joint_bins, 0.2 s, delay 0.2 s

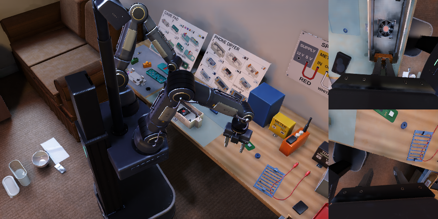R joints 12 10 -17 106 -18 56 -52, 363 -411 961, 0 0 -100, 55 -84 0, 59. L joints -13 31 9 123 -38 40 -24, 351 103 871, 0 0 -100, -98 -20 0, 11. Torso joints 499. Base. Camera -296 -962 2010, 34 62 -71, 88 -48 0

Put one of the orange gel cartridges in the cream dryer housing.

128 128 128 128 128 128 128 136 128 131 126 129 125 124 130 0 128 128 128 128
